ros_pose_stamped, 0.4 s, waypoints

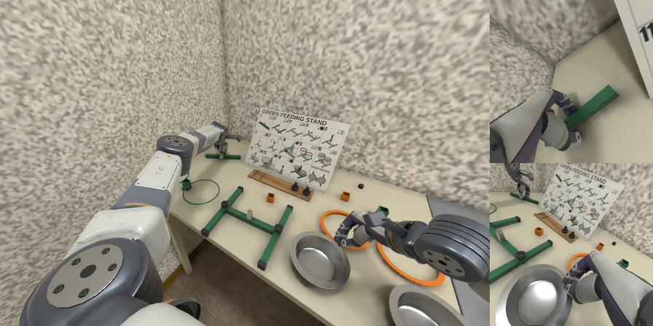R 484 43 941, -17 30 -94, 87 49 0, 0, tips 16 41 123, 24 50 125, 6 49 124, -10 41 61, -21 40 55. L 645 706 866, -9 12 -99, -80 -60 -1, 38, tips 15 -20 124, 24 -73 125, 6 -73 125, -10 -40 66, -21 -39 59. Base. Head 42 34. Camera 116 59 1364, 62 56 -55, 67 -74 0
right_pose: {position: {x: 0.4843, y: 0.0427, z: 0.9407}, orientation: {x: -0.498, y: -0.850, z: -0.086, w: 0.151}}
right_gripper: {position: 0.0000}
right_thumb: {thumb_x: 0.0158, thumb_y: 0.0406, thumb_z: 0.1234}
right_index: {index_x: 0.0238, index_y: 0.0500, index_z: 0.1250}
right_middle: {middle_x: 0.0065, middle_y: 0.0490, middle_z: 0.1244}
right_ring: {ring_x: -0.0096, ring_y: 0.0414, ring_z: 0.0609}
right_little: {little_x: -0.0214, little_y: 0.0400, little_z: 0.0548}
left_pose: {position: {x: 0.6451, y: 0.7058, z: 0.8661}, orientation: {x: -0.893, y: 0.444, z: 0.067, w: 0.036}}
left_gripper: {position: 0.0380}
left_thumb: {thumb_x: 0.0150, thumb_y: -0.0201, thumb_z: 0.1241}
left_index: {index_x: 0.0235, index_y: -0.0734, index_z: 0.1252}
left_middle: {middle_x: 0.0064, middle_y: -0.0729, middle_z: 0.1249}
left_ring: {ring_x: -0.0098, ring_y: -0.0402, ring_z: 0.0665}
left_little: {little_x: -0.0214, little_y: -0.0391, little_z: 0.0594}
base: {forward: 0.0000, left: 0.0000, turn_left: 0.000}
head: {pan: 0.732, tilt: 0.586}

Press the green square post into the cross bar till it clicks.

right_pose: {position: {x: 0.4844, y: 0.0427, z: 0.9406}, orientation: {x: -0.498, y: -0.850, z: -0.086, w: 0.151}}
right_thumb: {thumb_x: 0.0160, thumb_y: 0.0439, thumb_z: 0.1225}
right_index: {index_x: 0.0229, index_y: 0.0479, index_z: 0.1239}
right_middle: {middle_x: 0.0065, middle_y: 0.0488, middle_z: 0.1243}
right_ring: {ring_x: -0.0097, ring_y: 0.0406, ring_z: 0.0614}
right_little: {little_x: -0.0210, little_y: 0.0402, little_z: 0.0555}
left_pose: {position: {x: 0.6450, y: 0.7059, z: 0.8659}, orientation: {x: -0.893, y: 0.444, z: 0.068, w: 0.036}}
left_gripper: {position: 0.0266}
left_thumb: {thumb_x: 0.0151, thumb_y: -0.0264, thumb_z: 0.1242}
left_index: {index_x: 0.0235, index_y: -0.0667, index_z: 0.1253}
left_middle: {middle_x: 0.0064, middle_y: -0.0670, middle_z: 0.1250}
left_ring: {ring_x: -0.0098, ring_y: -0.0402, ring_z: 0.0666}
left_little: {little_x: -0.0212, little_y: -0.0391, little_z: 0.0594}
head: {pan: 0.729, tilt: 0.586}
